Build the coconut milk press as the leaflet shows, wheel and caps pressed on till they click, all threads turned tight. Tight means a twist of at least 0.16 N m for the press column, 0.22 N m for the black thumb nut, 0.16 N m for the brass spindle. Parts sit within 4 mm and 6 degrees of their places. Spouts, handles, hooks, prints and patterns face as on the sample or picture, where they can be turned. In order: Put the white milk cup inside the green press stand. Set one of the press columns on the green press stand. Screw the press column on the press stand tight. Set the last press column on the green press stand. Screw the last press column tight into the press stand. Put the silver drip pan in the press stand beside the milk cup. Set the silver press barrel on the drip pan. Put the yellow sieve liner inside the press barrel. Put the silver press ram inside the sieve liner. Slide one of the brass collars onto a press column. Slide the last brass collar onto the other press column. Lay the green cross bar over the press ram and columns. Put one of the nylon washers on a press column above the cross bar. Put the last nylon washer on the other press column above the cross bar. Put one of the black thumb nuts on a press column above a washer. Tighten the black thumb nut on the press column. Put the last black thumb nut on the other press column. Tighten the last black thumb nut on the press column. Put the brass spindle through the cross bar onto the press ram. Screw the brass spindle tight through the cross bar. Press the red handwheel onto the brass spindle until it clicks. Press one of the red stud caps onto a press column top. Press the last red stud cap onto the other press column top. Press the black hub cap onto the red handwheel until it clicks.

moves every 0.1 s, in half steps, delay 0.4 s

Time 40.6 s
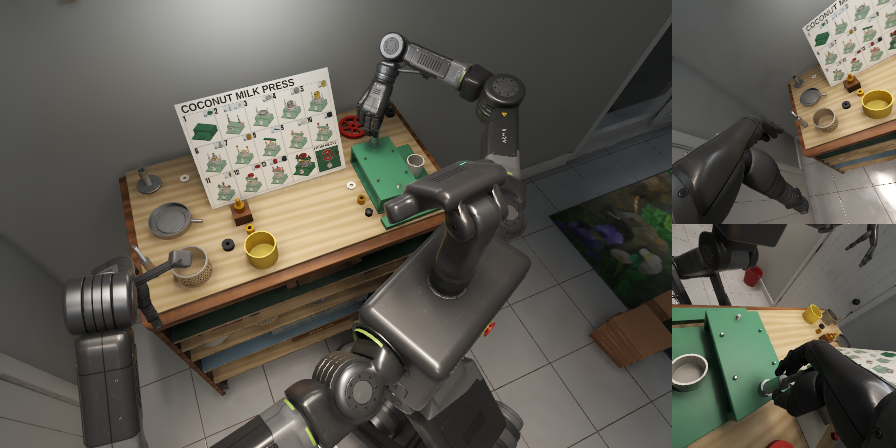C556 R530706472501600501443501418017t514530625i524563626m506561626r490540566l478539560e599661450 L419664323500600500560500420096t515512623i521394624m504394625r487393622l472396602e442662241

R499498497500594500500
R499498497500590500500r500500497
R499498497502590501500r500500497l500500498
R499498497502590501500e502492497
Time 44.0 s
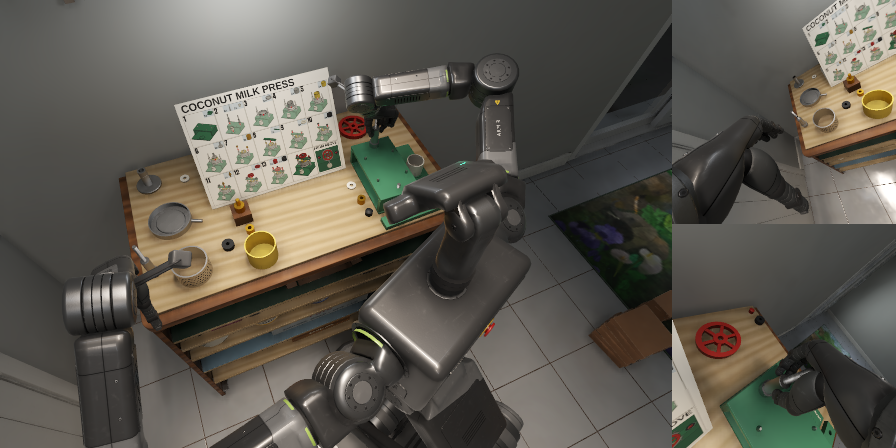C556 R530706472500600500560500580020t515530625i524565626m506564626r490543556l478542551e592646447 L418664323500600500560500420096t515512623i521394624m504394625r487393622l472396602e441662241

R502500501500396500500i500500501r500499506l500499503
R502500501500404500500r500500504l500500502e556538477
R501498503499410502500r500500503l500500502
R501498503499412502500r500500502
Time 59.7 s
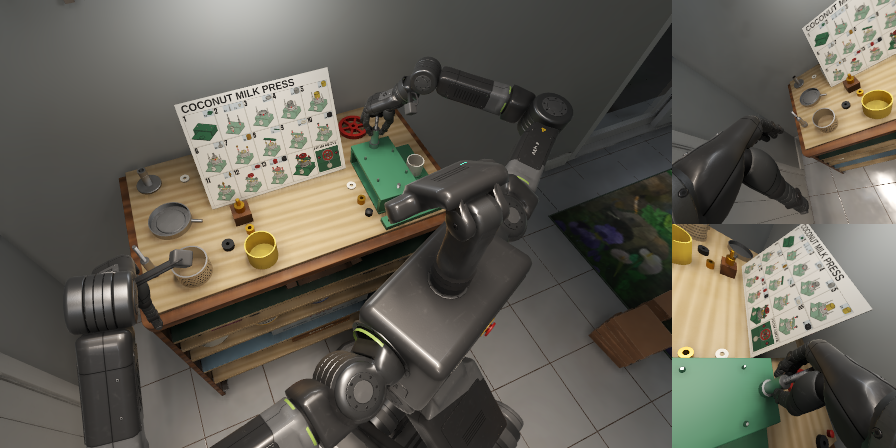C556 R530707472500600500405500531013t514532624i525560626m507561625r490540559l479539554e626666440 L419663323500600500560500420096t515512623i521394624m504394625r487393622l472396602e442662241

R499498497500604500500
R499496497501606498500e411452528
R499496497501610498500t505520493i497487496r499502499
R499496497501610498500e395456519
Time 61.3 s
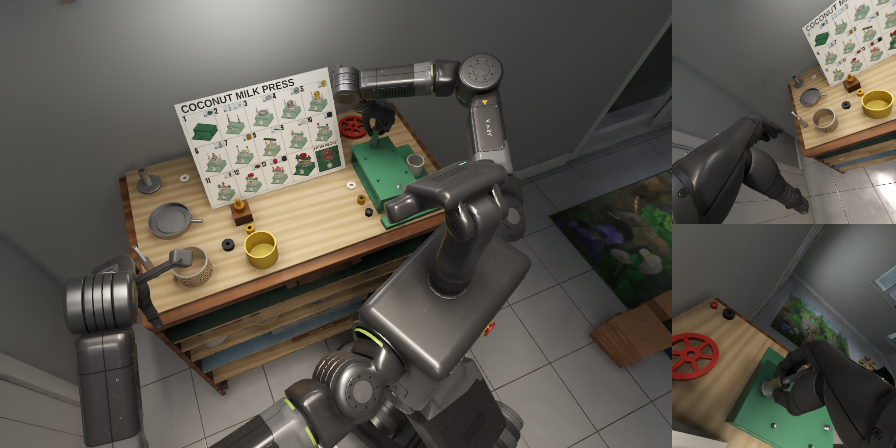C556 R530707472500600501592500539014t515532624i525560626m507561625r490543556l478542551e582646448 L419663323500600500560500420096t515512623i521394624m504394625r487393622l472396602e441662241

R501496498500490500500t499500500i501500500m500501500
R501496498500474500500t499499500i500501500m500502500
R500498500500454500500t500498500i500501500m500502500
R502498501500426500500t500497500i499502500m500503500e550498498
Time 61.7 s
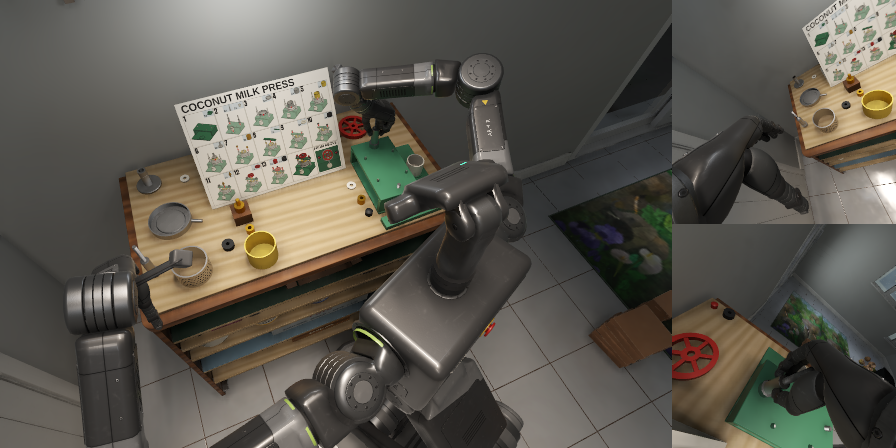C556 R530707472500600501592500540015t516531624i524561626m506561625r490543556l478542551e582646448 L419663323500600500560500420096t515512623i521394624m504394625r487393622l472396602e441662241

R503498499500404500500t500496500i500503500m500504500
R504498498500394500500t500498500m500504500e588512492
R503500499500394500500i500503500m500502500r500499502l500499501
R503500499500392500500i500502499r500498504l501497503
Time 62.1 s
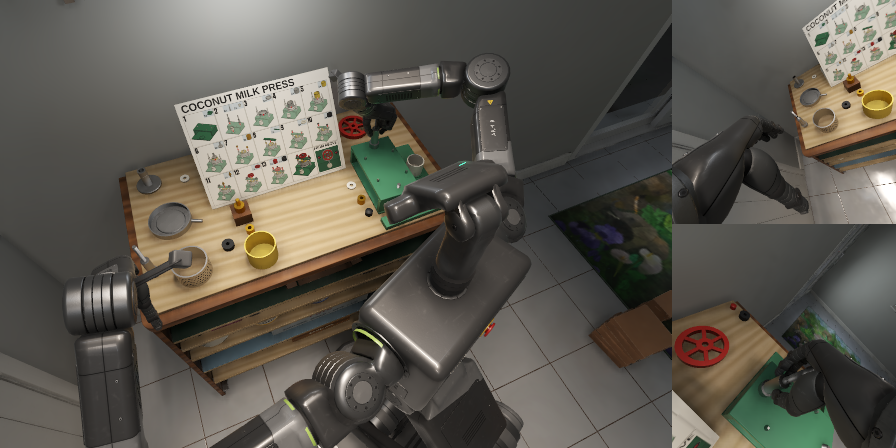C556 R530707472500600501579500562019t515530624i524563626m506564626r490543556l478542551e585646448 L419663322500600500560500420096t515512623i521394624m504394625r487393622l472396602e441662241

R503500499500394500500i499500499m500499500r500499503l500499503
R502500501500396500500r500499506l501498505
R503500502500398500500l501500504
R503498502500402500500r500500504l501500502
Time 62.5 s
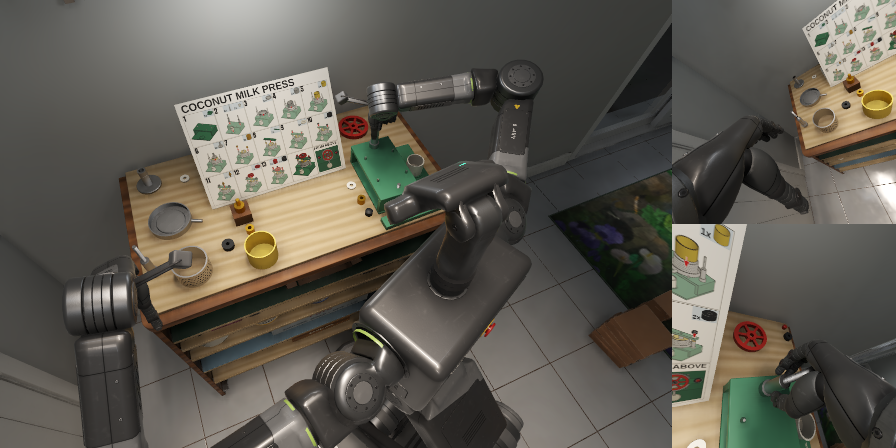C556 R530707472500600500511500599025t515527624i524567626m506567626r490542557l478542551e603649446 L419663322500600500560500420096t515512623i521394624m504394625r487393622l472396602e441662241

R501498503500408500500r500500502l500500502
R501500503500412500500r500500502l500499502
R501500503500412500500
R501500503500412500500r500500502
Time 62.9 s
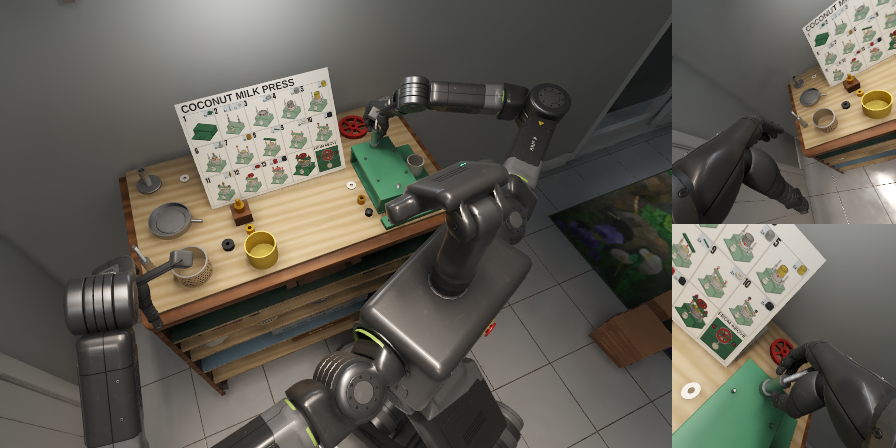C556 R530707471501600501438500578025t515527624i523566625m506567626r490541563l478540557e622660442 L419663322500600500560500420096t515512623i521394624m504394625r487393622l472396602e441662241

R499498502500412500500l501500501
R499498502500410500500e458498524
R499500502500404500500
R500502500498396499500
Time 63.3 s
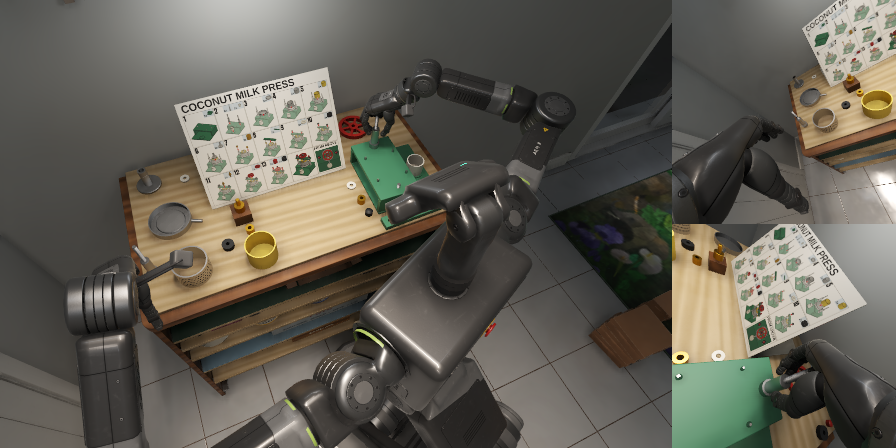C556 R531707472500600501403500524025t515527624i523566625m506567626r490541565l478539559e627665440 L419663322500600500560500420096t515512623i521394624m504394625r487393622l472396602e441662241

R497498501500392500500
R497498501500392500500e397484527
R498498499501400498500
R498496499501416498500e417484511
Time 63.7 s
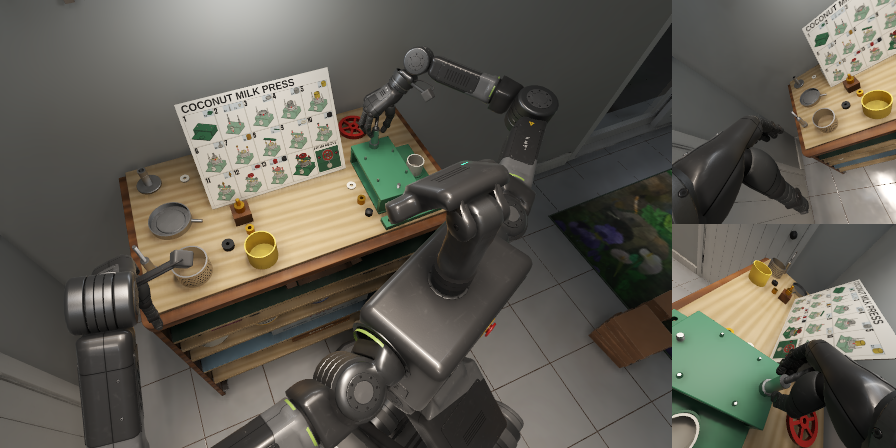C556 R531707472500600500415500447025t515527624i523566625m506567626r490541566l479539560e613663446 L419663323500600500560500420096t515512623i521394624m504394625r487393622l472396602e442662241

R501498498501446498500
R503498499501478498500
hold
R503500499500500500500
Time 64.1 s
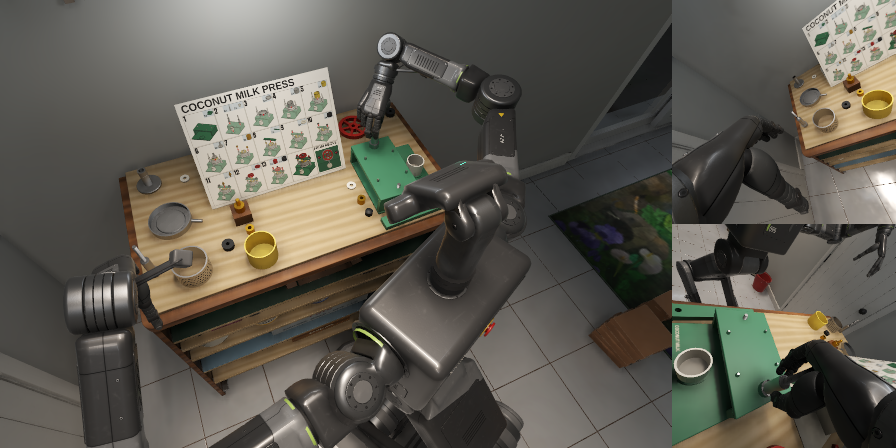C556 R530707472500600500472500404025t515527624i523566625m506567626r490541566l479539560e593661451 L419663323500600500560500420096t515512623i521394624m504394625r487393622l472396602e441662241

hold
R500498500
hold
Rt500504500i500496500m500495500
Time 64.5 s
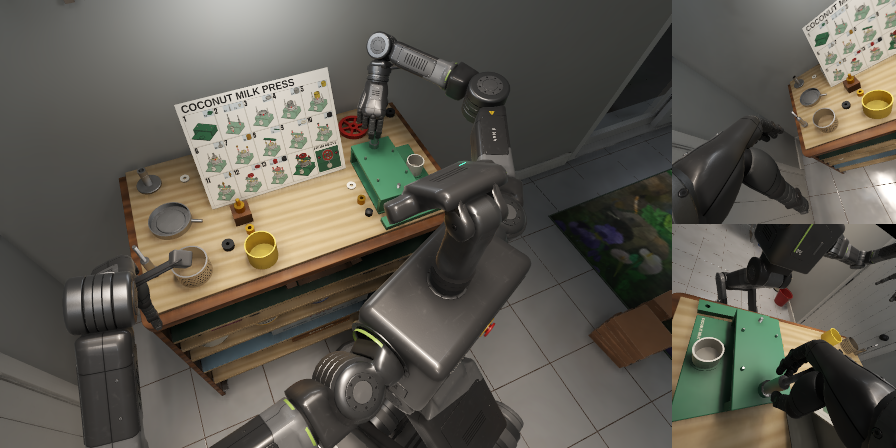C556 R530706472500600500481500402025t515527624i523566625m506567626r490541566l479539560e591660451 L419663323500600500560500420096t515512623i521394624m504394625r487393622l472396602e441662241

R503498499500504500500t500505500i500495500m500494500
R503498499500512500500i500495500m500494500
R502498501502528501500t500502500i500494500m500494500
R502500501502548501500i500499500m500498499
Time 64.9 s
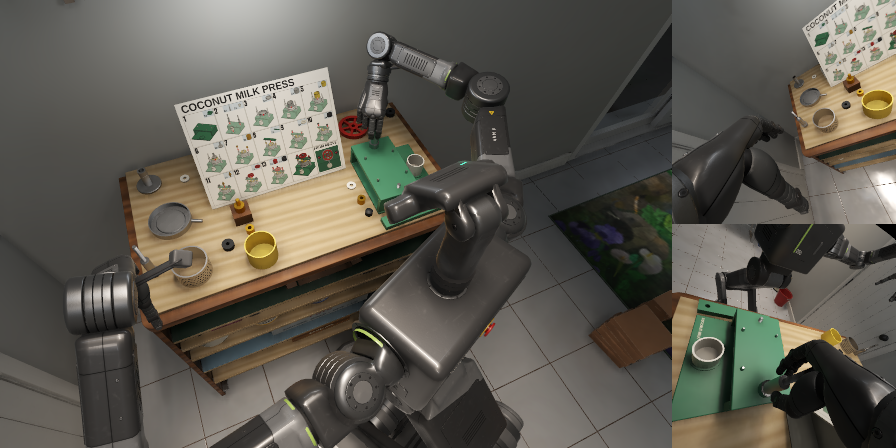C556 R530707472500600500481500402024t515527624i523566625m506566626r490541566l479539560e591660451 L419663323500600500560500420096t515512623i521394624m504394625r487393622l472396602e441662241

R503500499500576500500t501512496i499494497m500493496r500500498l500500499e576502485
R504500500500600500500t503523492i498490496m499489494r500500497l500500497
R504498500499608502500t504528489i498486495m499486493l501500497
R503496499501608503500r500500497
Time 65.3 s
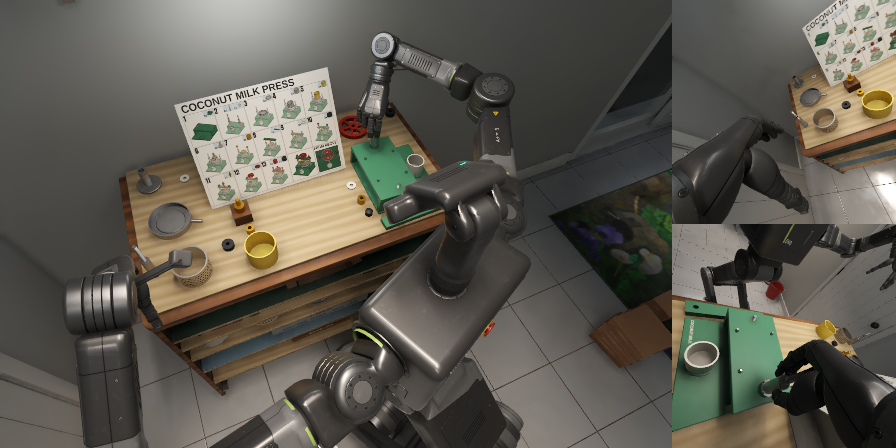C556 R530706472500600501467501406017t515530625i524561626m506561627r490541566l479539560e593661451 L419663323500600500560500420096t515512623i521394624m504394625r487393622l472396602e441662241

R501496498501604503500m500485493r500500497l501501497
R501496498501598503500i497486495
R501498498501590503500t505526490r500500497e546508474
R502498497499588502500r500501497l500500498
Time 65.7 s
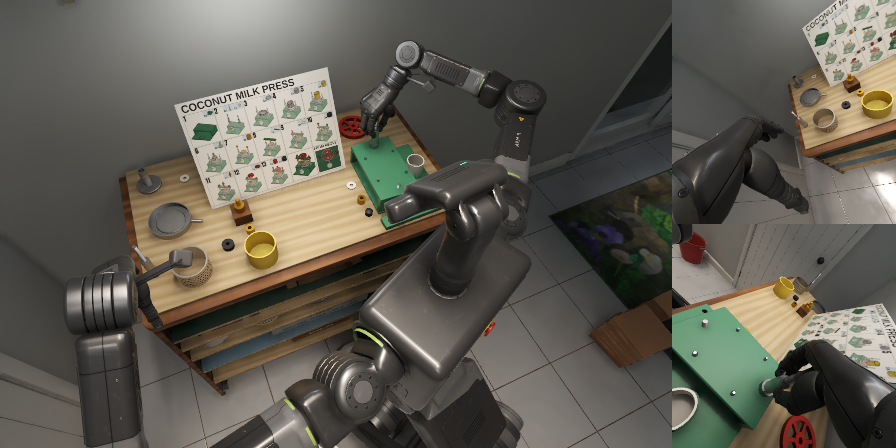C556 R530707472501600501409501459013t514533624i524561625m506561625r490541563l479539557e616663445 L419663323500600500560500420096t515512623i521394624m504394625r487393622l472396602e442662241

R502496497500588500500
R499498497500590500500
R499498497500592500500t505525490r500501498l500501498
R499496497500596500500e465470516
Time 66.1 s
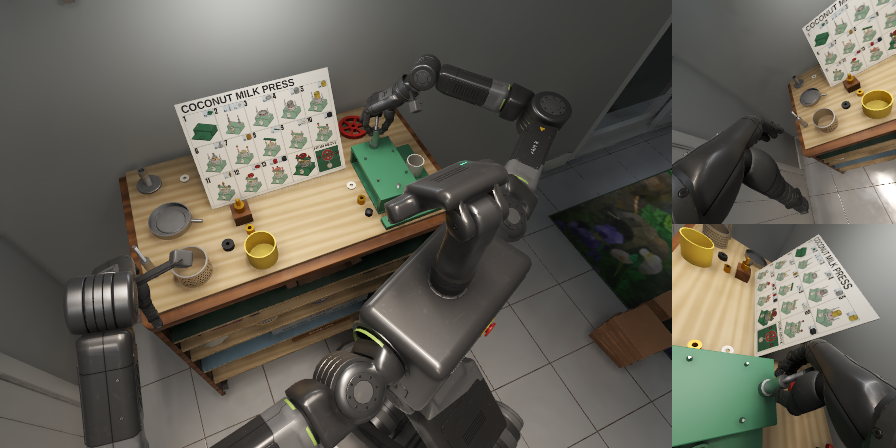C556 R530707472500600500404500527013t514533624i524561625m507561626r490541560l479540554e626666440 L419663323500600500560500420096t515512623i521394624m504394625r487393622l472396602e441662241

R499498497500602500500
R499498497500606500500t506525489i497485494r500501498l500501499
R500496500501610498500
R502496501501610498500t510525490i497487495m498483492e397454524
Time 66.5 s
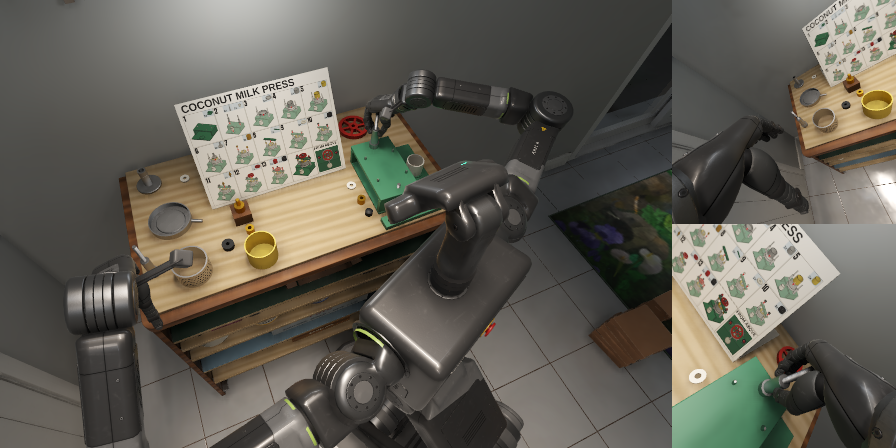C556 R530707472500600500435500576013t514533624i524561625m507561626r490542558l479540552e626665441 L419663323500600500560500420096t515512623i521394624m504394625r487393622l472396602e441662241

R503496499500606500500
R503496499500582500500t515525490m498483492
R504498498500484500500t518525490 L504496498
R504498498500454500500t520526490
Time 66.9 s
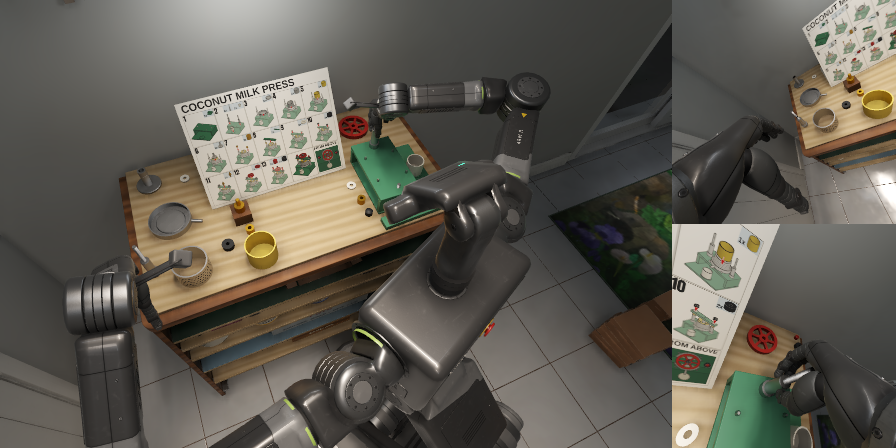C556 R530707472500600500507500600012t509534623i525559625m508562626r490543556l478541551e611657446 L419663323500600500560500420096t515512623i521394624m504394625r487393622l472396602e441662241

hold
hold
R500498500t516526489i496487495
Rt513520493i497490496m498487494
